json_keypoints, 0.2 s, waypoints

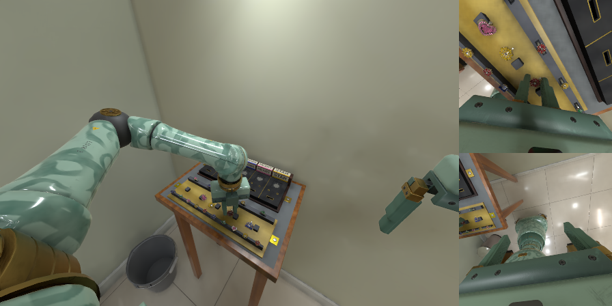R 418 -145 214, 0 0 -100, 0 -100 0, 110. L 442 217 -4, 0 0 -100, 67 -75 0, 22. Base. Head 32 34. Camera 172 48 435, 70 45 -55, 54 -84 0
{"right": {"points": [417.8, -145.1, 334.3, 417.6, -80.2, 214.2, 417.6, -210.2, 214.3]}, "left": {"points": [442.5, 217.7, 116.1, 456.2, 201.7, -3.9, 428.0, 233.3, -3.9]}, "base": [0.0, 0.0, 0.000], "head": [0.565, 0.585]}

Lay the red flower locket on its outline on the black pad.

{"right": {"points": [417.6, -145.0, 334.4, 417.5, -80.1, 214.3, 417.5, -210.1, 214.4]}, "left": {"points": [443.2, 218.6, 134.7, 454.5, 205.5, 14.7, 431.4, 231.3, 14.7]}}
